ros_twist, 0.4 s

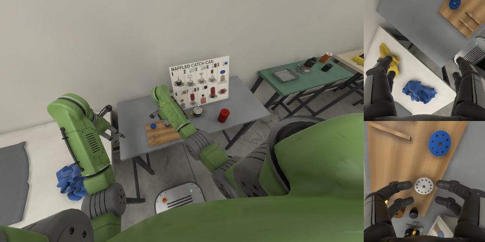R 551 -54 38, 0 0 -100, 95 32 0, 43, tips 18 -29 130, 18 29 131, -18 29 130, -18 -30 131. L 483 236 196, 26 3 -97, -76 -61 -22, 126, tips 18 74 147, 18 -74 147, -18 -74 147, -18 74 147. Base. Head -17 57. Camera 100 -20 736, 51 -16 -84, -30 -95 0

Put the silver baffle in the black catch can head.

right_twist: {linear: {x: 0.001, y: -0.005, z: -0.059}, angular: {x: 0.00, y: 0.00, z: 0.00}}
right_gripper: {position: 0.040}
right_thumb: {thumb_x: 0.000, thumb_y: 0.007, thumb_z: 0.000}
right_index: {index_x: 0.000, index_y: -0.008, index_z: 0.001}
right_middle: {middle_x: 0.000, middle_y: -0.008, middle_z: 0.000}
right_ring: {ring_x: 0.000, ring_y: 0.008, ring_z: 0.001}
left_twist: {linear: {x: 0.000, y: 0.000, z: 0.000}, angular: {x: 0.00, y: 0.00, z: 0.00}}
left_gripper: {position: 0.126}
left_thumb: {thumb_x: 0.000, thumb_y: 0.000, thumb_z: 0.000}
left_index: {index_x: 0.000, index_y: 0.000, index_z: 0.000}
left_middle: {middle_x: 0.000, middle_y: 0.000, middle_z: 0.000}
left_ring: {ring_x: 0.000, ring_y: 0.000, ring_z: 0.000}
cmd_vel: {linear: {x: 0.000, y: 0.000}, angular: {z: 0.000}}
head: {pan: 0.00, tilt: 0.00}
